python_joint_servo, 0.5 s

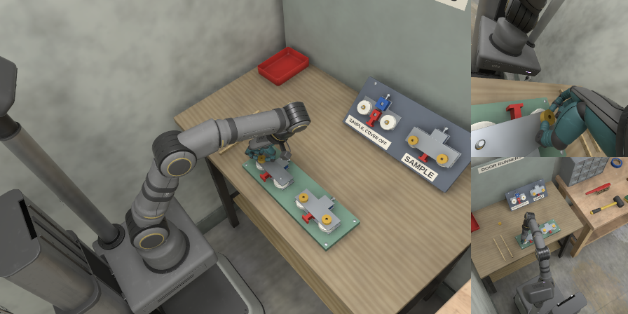R joints 13 27 0 78 24 103 -139, 434 -26 40, 0 0 -100, -58 81 0, 11, tips 14 23 91, 14 55 91, 5 37 61. Torso joints 387. Base. Camera 102 -608 891, 25 59 -77, 80 -57 -17
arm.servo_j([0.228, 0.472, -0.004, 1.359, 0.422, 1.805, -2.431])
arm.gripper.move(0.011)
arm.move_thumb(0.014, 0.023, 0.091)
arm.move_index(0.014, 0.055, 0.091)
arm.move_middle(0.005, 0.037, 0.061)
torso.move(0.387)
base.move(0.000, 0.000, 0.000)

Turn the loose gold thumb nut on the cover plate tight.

arm.servo_j([0.252, 0.369, -0.048, 1.509, 0.547, 1.639, -2.213])
arm.gripper.move(0.000)
arm.move_thumb(0.015, 0.035, 0.086)
arm.move_index(0.016, 0.043, 0.087)
arm.move_middle(0.005, 0.037, 0.056)
